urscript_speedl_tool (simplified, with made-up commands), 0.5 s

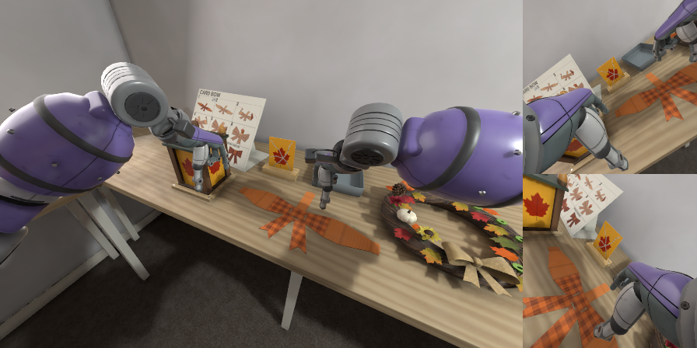R 149 291 346, 0 100 1, 5 -1 100, 49, tips 15 3 124, 15 91 125, 6 44 75, -10 40 66. L -118 243 355, 0 100 0, -45 0 -89, 60, tips 15 4 125, 16 -98 126, 6 -44 74, -10 -41 66. Base. Camera 404, 0 56 83, 100 0 0

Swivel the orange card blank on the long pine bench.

right: speedl(in_tool([0.003, 0.000, 0.079, 0.00, 0.00, 0.01]), a=5)
right: rq_move(125)
right: set_thumb([0.000, 0.000, 0.000])
right: set_index([0.000, 0.000, 0.000])
right: set_middle([0.000, 0.000, 0.000])
right: set_ring([0.000, 0.000, 0.000])
left: speedl(in_tool([0.115, -0.188, 0.095, 0.00, 0.00, 0.52]), a=5)
left: rq_move(93)
left: set_thumb([0.000, 0.000, 0.000])
left: set_index([0.000, 0.000, 0.000])
left: set_middle([0.000, 0.000, 0.000])
left: set_ring([0.000, 0.000, 0.000])
set_base([0.000, 0.000, 0.000])
